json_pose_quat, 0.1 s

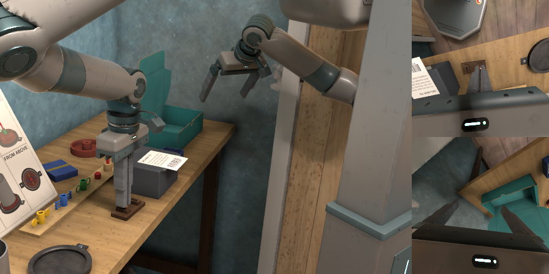R 505 -132 150, 55 -12 -83, 21 98 0, 128. L 302 333 39, 0 1 -100, -44 90 1, 4. Base. Camera -508 824 575, 69 -61 -37, -64 -76 6
{"right": {"position": [0.505, -0.132, 0.150], "rotation": [0.293, 0.102, 0.950, -0.033], "gripper": 0.128}, "left": {"position": [0.302, 0.333, 0.039], "rotation": [0.000, 0.225, -0.974, -0.004], "gripper": 0.004}, "base": [0.000, 0.000, 0.000]}

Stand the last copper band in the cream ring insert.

{"left": {"position": [0.302, 0.332, 0.046], "rotation": [0.000, 0.223, -0.975, -0.004]}}
